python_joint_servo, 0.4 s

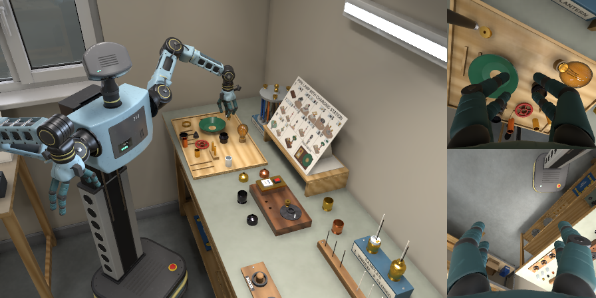R joints 37 135 -9 116 -42 102 102, 270 -389 425, 0 0 -100, 0 100 0, 112, tips 19 -66 131, 19 66 131, -19 66 131, -19 -66 131. L joints 43 127 -80 96 -63 60 -55, 179 650 140, 0 0 -100, 95 -32 0, 36, tips 19 26 131, 19 -26 131, -19 -26 131, -19 26 131. Torso joints 766. Base. Camera 1037 -860 1175, -41 69 -59, 86 51 0
right.servo_j([0.640, 2.350, -0.158, 2.023, -0.735, 1.777, 1.788])
right.gripper.move(0.112)
right.move_thumb(0.019, -0.066, 0.131)
right.move_index(0.019, 0.066, 0.131)
right.move_middle(-0.019, 0.066, 0.131)
right.move_ring(-0.019, -0.066, 0.131)
left.servo_j([0.755, 2.217, -1.401, 1.672, -1.102, 1.051, -0.954])
left.gripper.move(0.036)
left.move_thumb(0.019, 0.026, 0.131)
left.move_index(0.019, -0.026, 0.131)
left.move_middle(-0.019, -0.026, 0.131)
left.move_ring(-0.019, 0.026, 0.131)
torso.move(0.766)
base.move(0.000, 0.000, 0.000)

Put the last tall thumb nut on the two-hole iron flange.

left.servo_j([0.657, 2.174, -1.373, 1.434, -0.961, 1.099, -0.456])
left.move_thumb(0.018, 0.026, 0.131)
left.move_index(0.019, -0.027, 0.131)
left.move_middle(-0.019, -0.027, 0.131)
